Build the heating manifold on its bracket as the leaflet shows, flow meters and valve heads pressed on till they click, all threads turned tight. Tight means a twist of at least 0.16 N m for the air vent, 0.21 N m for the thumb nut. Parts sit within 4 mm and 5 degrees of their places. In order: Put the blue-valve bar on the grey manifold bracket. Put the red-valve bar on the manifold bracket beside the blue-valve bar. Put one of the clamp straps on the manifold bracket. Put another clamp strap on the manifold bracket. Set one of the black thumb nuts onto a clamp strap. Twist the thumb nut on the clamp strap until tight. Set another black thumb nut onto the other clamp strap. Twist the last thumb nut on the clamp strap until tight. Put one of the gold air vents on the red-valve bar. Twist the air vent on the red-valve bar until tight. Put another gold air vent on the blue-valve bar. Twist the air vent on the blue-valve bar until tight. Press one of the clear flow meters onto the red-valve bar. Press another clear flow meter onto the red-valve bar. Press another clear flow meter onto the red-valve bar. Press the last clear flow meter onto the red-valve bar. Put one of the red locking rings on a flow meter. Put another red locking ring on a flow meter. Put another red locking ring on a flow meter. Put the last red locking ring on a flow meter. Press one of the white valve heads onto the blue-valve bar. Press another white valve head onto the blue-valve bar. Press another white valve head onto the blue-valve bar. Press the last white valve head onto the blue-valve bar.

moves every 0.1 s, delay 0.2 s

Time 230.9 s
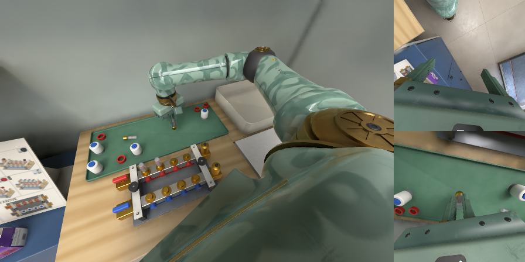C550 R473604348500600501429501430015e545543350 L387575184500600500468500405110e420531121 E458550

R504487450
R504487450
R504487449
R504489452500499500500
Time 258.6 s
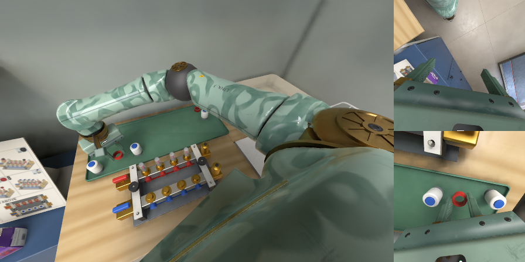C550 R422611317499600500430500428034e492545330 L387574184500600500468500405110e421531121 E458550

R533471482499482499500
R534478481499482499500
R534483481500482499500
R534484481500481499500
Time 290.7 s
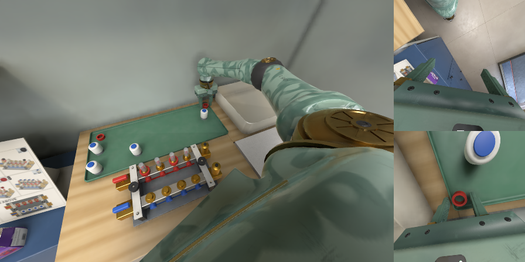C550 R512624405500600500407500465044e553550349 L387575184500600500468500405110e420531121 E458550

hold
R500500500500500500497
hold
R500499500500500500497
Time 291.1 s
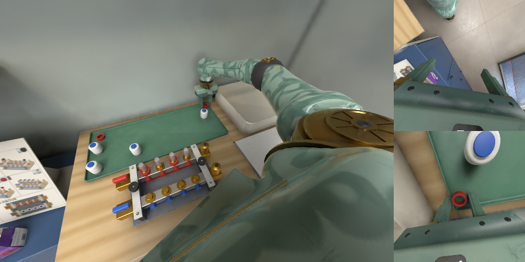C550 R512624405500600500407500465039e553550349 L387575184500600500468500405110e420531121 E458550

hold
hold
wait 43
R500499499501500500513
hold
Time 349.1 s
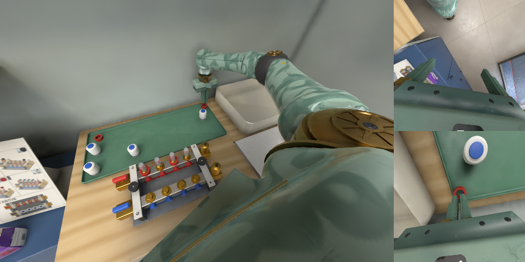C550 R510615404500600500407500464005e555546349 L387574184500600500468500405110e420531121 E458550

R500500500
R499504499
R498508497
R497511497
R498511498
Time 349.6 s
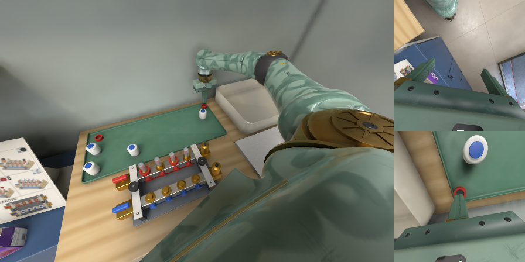C550 R509615404500600500407500464000e555546349 L387574184500600500468500405110e420531121 E458550

R499510499
R500508500
R500506500
R499504499
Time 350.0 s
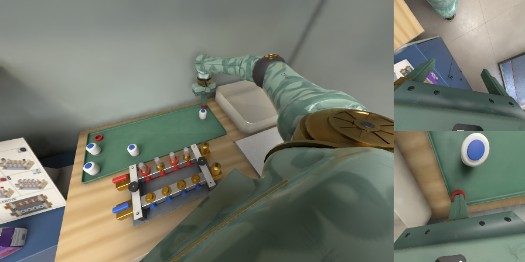C550 R509620403500600500407500464000e554548349 L387574184500600500468500405110e420531121 E458550

R497503496
R494503494
R492504493
R491504492
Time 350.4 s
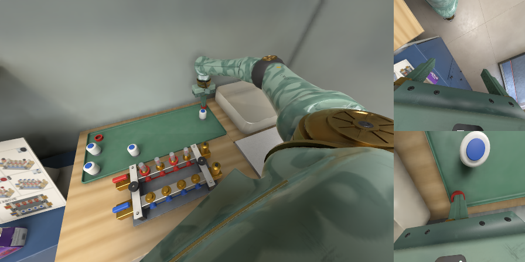C550 R508621403500600500406500465000e553549349 L387574184500600500468500405110e420531122 E458550

R491504491
R493502492
R496495496
R500487499500500500540
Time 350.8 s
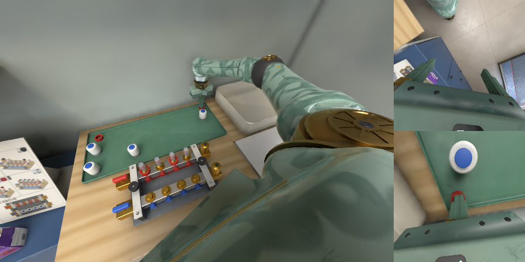C550 R505621400500600500406500465000e553548349 L387574184500600500468500405110e420531122 E458550

R502482502500500500540
R503484502500500500540
R502490502500500500516
hold
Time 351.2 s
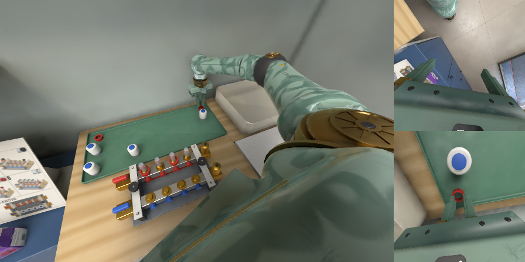C550 R504617399500600500407500465034e554546349 L387574184500600500468500405110e420531121 E458550

hold
hold
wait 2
R501509499500500500497
R502518499
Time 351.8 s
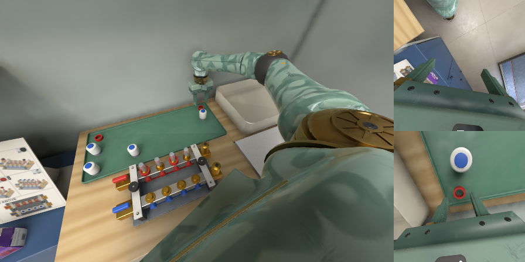C550 R504614400500600500407500465050e555545349 L387574184500600500468500405110e420531121 E458550

R502522499
R500519500
R500511500
hold
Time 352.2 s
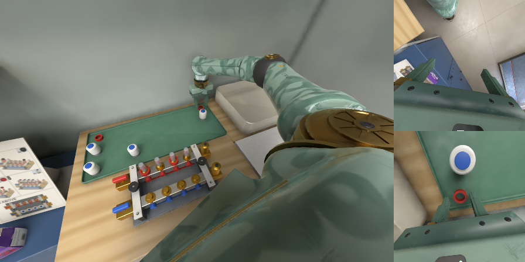C550 R505620399500600500406500465047e554548349 L387574184500600500468500405110e420531121 E458550

R501500500500500500497
hold
R500500500500500500497
hold
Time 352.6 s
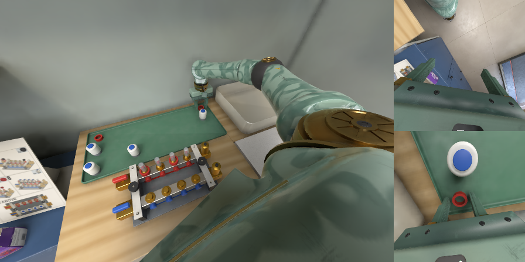C550 R505623399500600500407500465044e553550349 L387574184500600500468500405110e420531121 E458550

R500499499500500500497
hold
R500499500500500500497
hold
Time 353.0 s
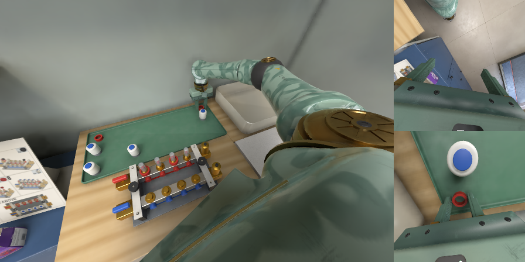C550 R505623399500600500407500464038e553550349 L387574184500600500468500405110e420531121 E458550

R500500500500500500497
hold
R501500500500500500497
hold
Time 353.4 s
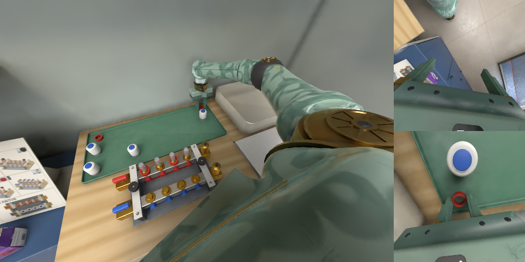C550 R505623399500600500407500464033e553550349 L387574184500600500468500405110e420531121 E458550

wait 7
R500486499
R499471495500498500500e509483501
R497460485500494500500
R495459473500490500500
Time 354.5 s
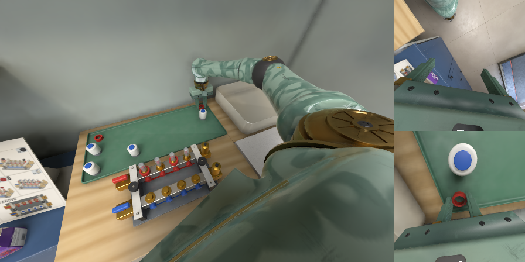C550 R505620399500600500407500464033e554549349 L387574184500600500468500405110e421531121 E458550

R493466461499485500500
R491477453499482500500
R490484448499481500500
R490487447499480500500
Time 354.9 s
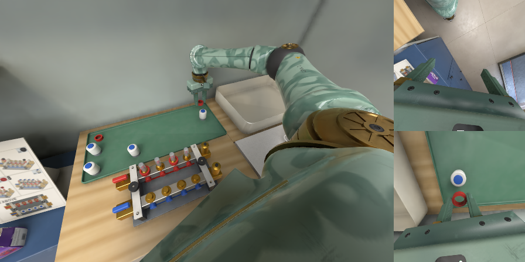C550 R502605387500600501414500449033e562541348 L387574184500600500468500405110e420531121 E458550

R490488447499480500500
R490488447499480500500
R490488448498480500500
R490487447498480500500
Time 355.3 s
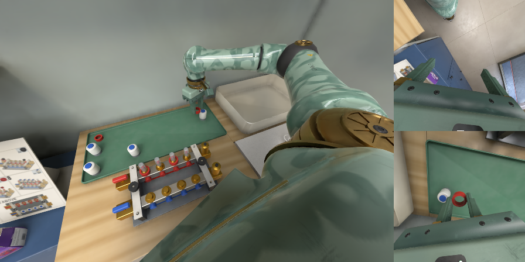C550 R498600365500600501431501427033e568539347 L387574184500600500468500405110e420531121 E458550

R490488447499480500500
R490488447499480500500
R490488448499480500500
R489488448499480500500
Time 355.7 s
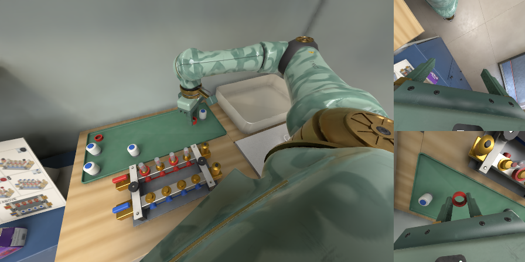C550 R494595343500600501455501411033e567537347 L387574184500600500468500405110e420531121 E458550

R489488448499480500500
R490489450499482500500
R493498462499486500500
R496507476499491500500
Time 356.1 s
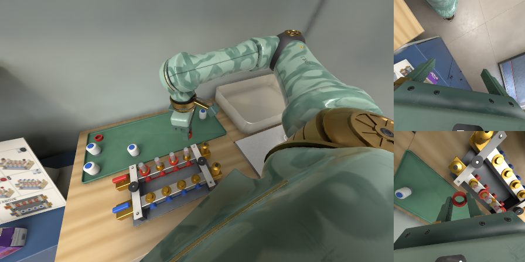C550 R490590322500600501482501402033e558534349 L387574184500600500468500405110e420531121 E458550

R498508489
R499503496499498500500
R500500499
hold
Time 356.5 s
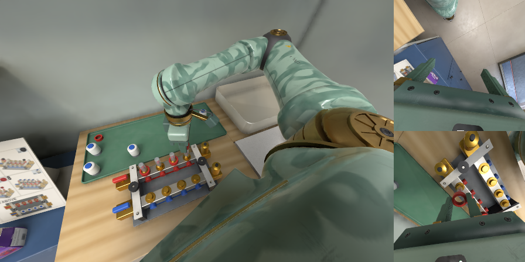C550 R488592313500600500492500400033e550534350 L387574184500600500468500405110e420531121 E458550

hold
R502502499
R503504499
R503505499
R502507499
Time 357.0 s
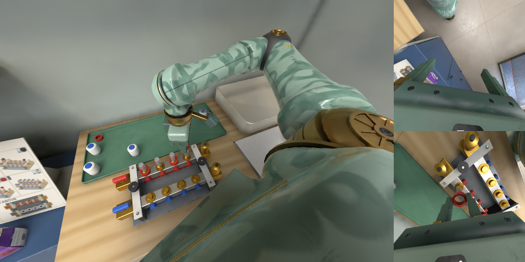C550 R488592313500600500493500400033e550534350 L387574184500600500468500405110e420531121 E458550

R501514500
R500520500
R500524500
R500524499
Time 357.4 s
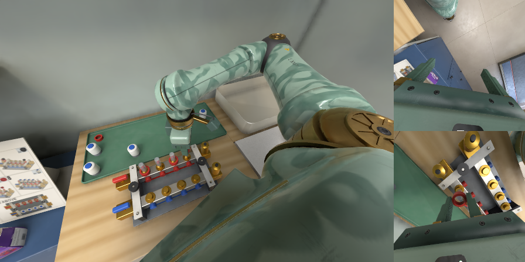C550 R489596313500600500493500400033e551537350 L387574184500600500468500405110e420531121 E458550

R501523499
R501519500
R501512499
hold
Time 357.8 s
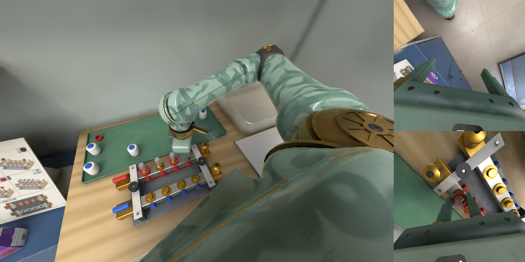C550 R489605313500600500493500400033e550543350 L387574184500600500468500405110e420531121 E458550

R500501499
hold
R500501499499500500508
hold
hold
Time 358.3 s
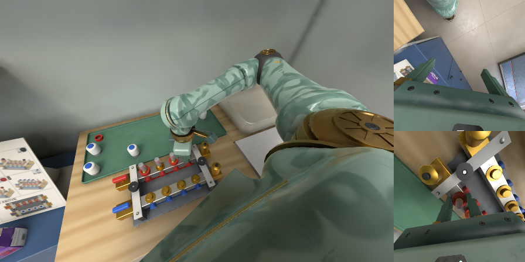C550 R489608313500600501493501400033e550545350 L387574184500600500468500405110e420531121 E458550

hold
R501497500
R500487500
R500475501
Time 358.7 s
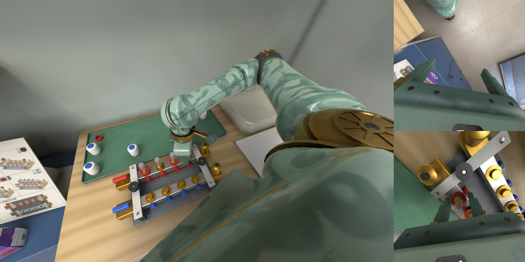C550 R489609313500600500493500400041e551545350 L387574184500600500468500405110e421531121 E458550

R499463503
R498458508
R495470523500501500500
R491487538500502499503
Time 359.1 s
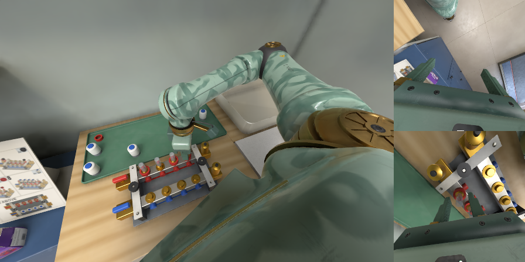C550 R489599313500600500493500400041e551539350 L387574184500600500468500405110e420531121 E458550

R490502547500502499500
R490509549500502500500
R490513549501502500500
R489513549501502500503
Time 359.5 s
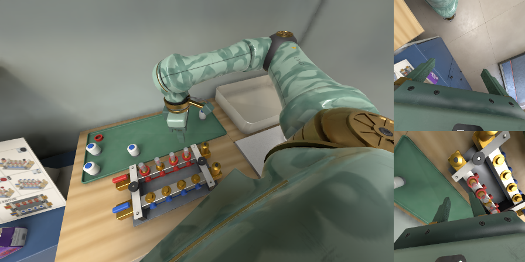C550 R486592327500600499491499400044e554535350 L387574184500600500468500405110e420531121 E458550

R489512550501502500500
R489512549
R489513550501502500500
R490513549501502500503
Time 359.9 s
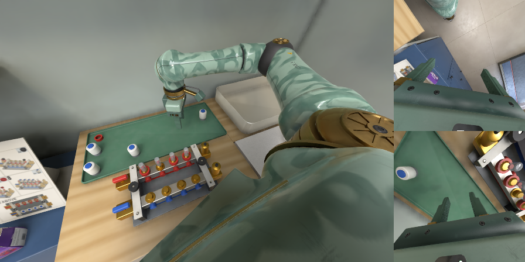C550 R481596347500600499488499401047e554539350 L387574184500600500468500405110e421531121 E458550

R489513549501502500500
R489512548
R491511542501501500500
R493508534501502501500
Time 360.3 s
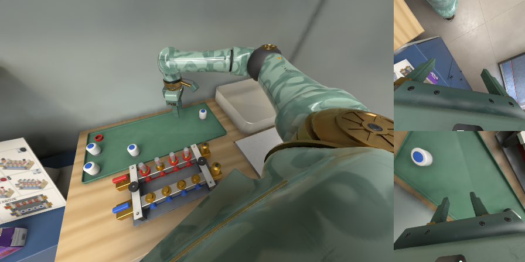C550 R477601368500600499486499401050e547542350 L387574184500600500468500405110e420531121 E458550

R496505519
hold
hold
R500500500
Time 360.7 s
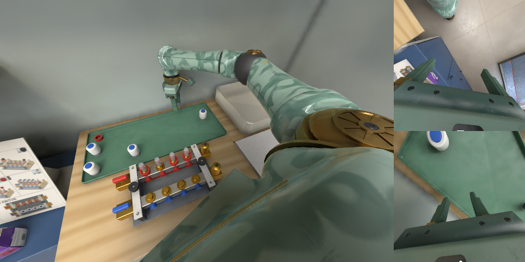C550 R474605381500600499483499401050e539545350 L387574184500600500468500405110e421531121 E458550

hold
B501505500
B504513500
B507523500
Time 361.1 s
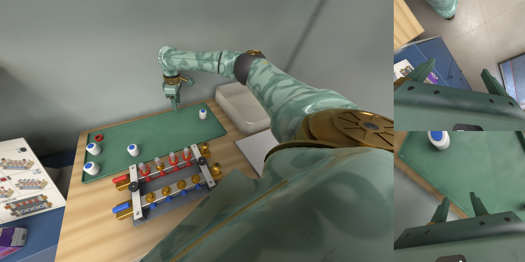C550 R474605382500600500483500401050e539545350 L387574184500600500468500405110e420531121 E458550

B509533500
B511541500
B513548500
B515555500
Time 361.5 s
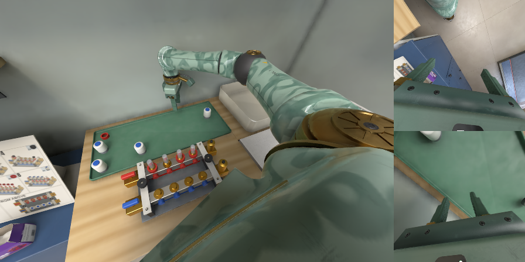C550 R474605382499600500484500401050e539545349 L387574184500600499468499405110e420531121 E458550

B517560500
B518563500
B518565501
R501500500 B518566501
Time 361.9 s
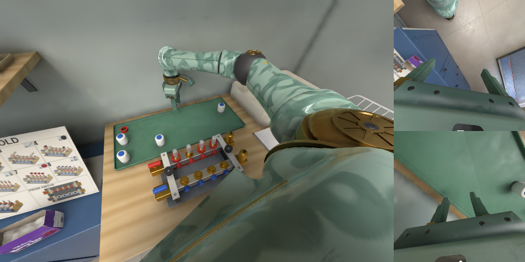C550 R474605382499600500484500401050e539545350 L387574184500600500468499405110e420531121 E458550

B518565500
B518563500
B516559500
B514553500
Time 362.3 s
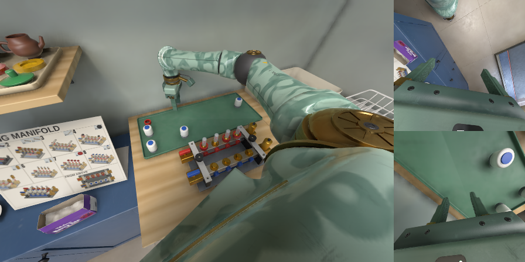C550 R474605382500600500483500401050e539545350 L387574184500600500468500405110e421531121 E458550

B513547500
B511539500
B508530500
B506520500
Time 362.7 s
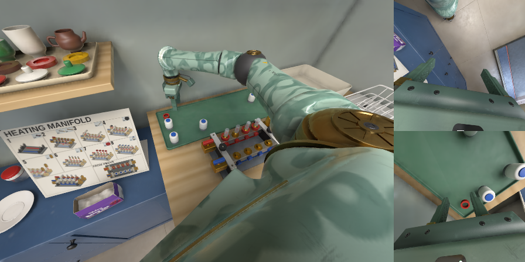C550 R474605382500600500483500401050e539545350 L387574184500600500468500405110e421531122 E458550

B503510500
hold
hold
hold
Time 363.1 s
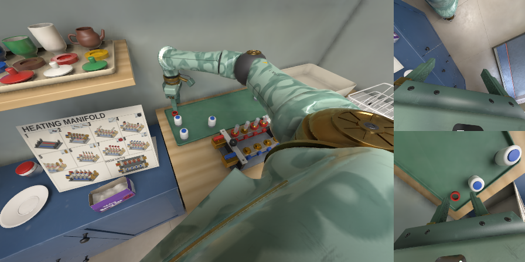C550 R474605382500600500483500401050e540545350 L387575184500600500468500405110e421531122 E458550

hold
R499500500
R495505504
R490510509
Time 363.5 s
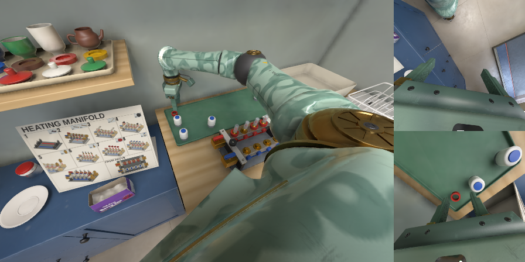C550 R474605382500600500483500401050e539545350 L387574184500600500468500405110e420531121 E458550

R486515513500499500500
R485517514
R490517509
R496514504
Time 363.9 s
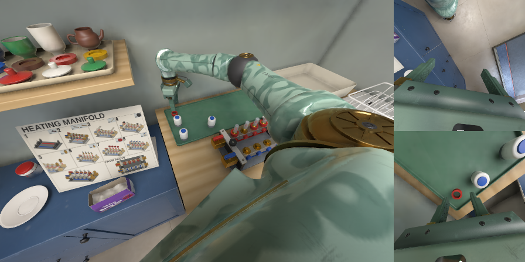C550 R470609385500600500484499401050e533548349 L387574184500600500468500405110e420531121 E458550

R500509501
R500503500
hold
hold
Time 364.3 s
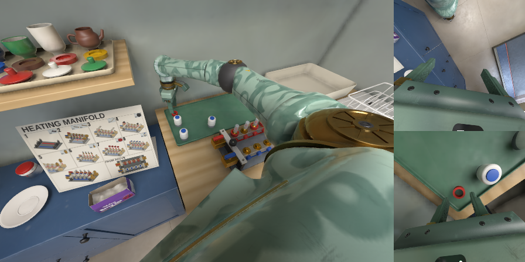C550 R468615388500600499484499401050e527551347 L387574184500600500468500405110e420531121 E458550

R501508500500500499500
R502517500
R502521500
R501517500
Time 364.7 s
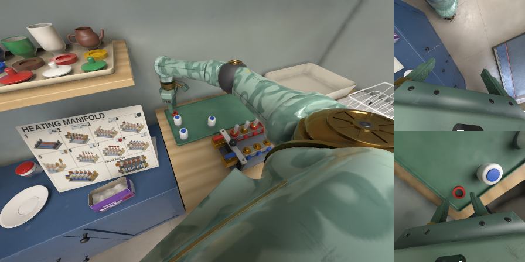C550 R468616388500600500484500401050e527551347 L387574184500600500468500405110e420531121 E458550

R500510500
hold
R500500500
R501500500501500500497
